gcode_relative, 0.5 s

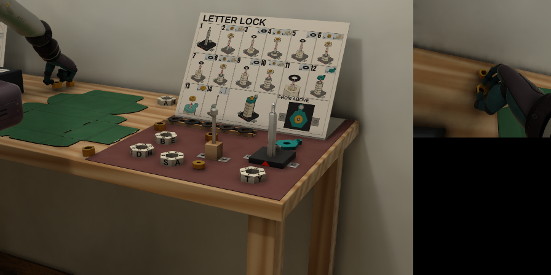R 759 297 15, 11 36 -93, 95 -31 0, 13, tips 18 27 107, 17 65 108, 6 45 63, -10 42 56, -22 41 51. Base. Camera -751 -866 465, 87 37 -32, 39 -92 1

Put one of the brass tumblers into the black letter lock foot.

G91 G1 X-42.1 Y-103.0 Z33.5 A0.2 B0.1 C1.7 S0.0
M100 (little) -0.4 1.2 -0.3
